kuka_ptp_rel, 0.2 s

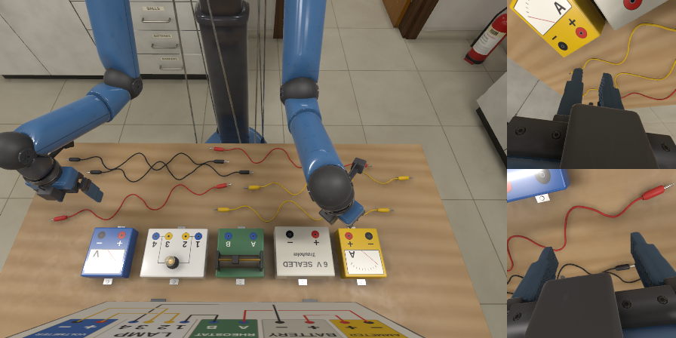R joints 20 13 100 0 -113 -20, 481 -361 919, 0 0 -100, 0 -100 0, 94. L joints 4 21 91 -27 -113 -63, 533 338 951, -9 41 -91, -76 -62 -20, 23. Torso joints 731. Base. Camera 755 112 1577, -48 0 -88, -1 100 0

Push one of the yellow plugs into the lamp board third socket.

R: PTP_REL {A1 0.04, A2 -0.07, A3 0.14, A4 0.02, A5 -0.05, A6 -0.04}
L: PTP_REL {A1 3.06, A2 -3.60, A3 0.48, A4 -6.12, A5 4.53, A6 -16.21}
